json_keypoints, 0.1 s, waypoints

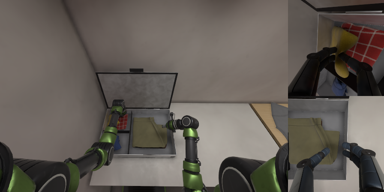R 437 -190 212, 34 0 -94, 10 -99 4, 31, tips 0 -24 146, 12 24 147, -12 24 146. L 568 259 109, 4 57 -82, 8 -82 -57, 2, tips 0 14 143, 12 -5 146, -12 -6 146. Base. Head 0 52. Camera 109 0 1003, 62 0 -79, 0 -100 0
{"right": {"points": [395.9, -189.9, 324.9, 434.6, -165.0, 211.3, 439.5, -215.2, 213.2], "thumb": [0.0, -24.1, 145.6], "index": [11.5, 23.5, 146.5], "middle": [-11.5, 23.5, 146.5]}, "left": {"points": [563.7, 189.9, 207.2, 569.0, 249.6, 102.6, 567.1, 267.9, 115.3], "thumb": [0.0, 14.1, 142.9], "index": [11.5, -5.0, 146.1], "middle": [-11.5, -5.6, 146.4]}, "base": [0.0, 0.0, 0.000], "head": [0.002, 0.906]}

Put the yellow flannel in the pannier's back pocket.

{"right": {"points": [396.2, -189.3, 325.3, 434.2, -164.6, 211.4, 439.6, -214.4, 213.4], "thumb": [0.0, -24.7, 144.7], "index": [11.5, 23.5, 146.4], "middle": [-11.5, 23.5, 146.3]}, "left": {"points": [563.7, 180.7, 202.6, 569.0, 238.9, 97.3, 567.7, 255.5, 108.3], "thumb": [0.0, -9.2, 131.1], "index": [11.5, 15.2, 134.7], "middle": [-11.5, 16.1, 134.5]}, "base": [0.0, 0.3, 0.000]}
